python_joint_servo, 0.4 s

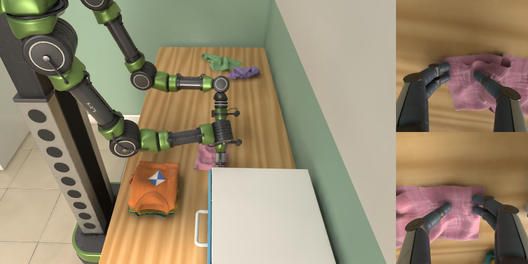R joints -12 14 78 37 -84 100, 543 -63 798, 1 -4 -100, 0 -100 4, 38, tips 0 -28 145, 12 27 146, -12 27 147. L joints -5 13 79 38 -89 95, 547 119 798, 0 4 -100, 0 -100 -4, 43, tips 0 31 145, 12 -29 146, -12 -29 147. Torso joints 663. Base. Camera 492 -937 1765, -3 74 -67, 100 3 -1
right.servo_j([-0.206, 0.243, 1.365, 0.645, -1.471, 1.750])
right.gripper.move(0.038)
right.move_thumb(0.000, -0.028, 0.145)
right.move_index(0.012, 0.027, 0.146)
right.move_middle(-0.012, 0.027, 0.147)
left.servo_j([-0.085, 0.232, 1.379, 0.656, -1.548, 1.665])
left.gripper.move(0.043)
left.move_thumb(0.000, 0.031, 0.145)
left.move_index(0.012, -0.029, 0.146)
left.move_middle(-0.012, -0.029, 0.147)
torso.move(0.663)
base.move(0.000, 0.000, 0.000)

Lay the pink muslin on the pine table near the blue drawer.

right.servo_j([-0.185, 0.238, 1.368, 0.658, -1.483, 1.733])
right.gripper.move(0.039)
right.move_thumb(0.000, -0.029, 0.145)
right.move_middle(-0.012, 0.028, 0.147)
left.servo_j([-0.062, 0.231, 1.375, 0.669, -1.557, 1.643])
left.gripper.move(0.047)
left.move_thumb(0.000, 0.034, 0.146)
left.move_index(0.012, -0.030, 0.146)
left.move_middle(-0.012, -0.030, 0.147)
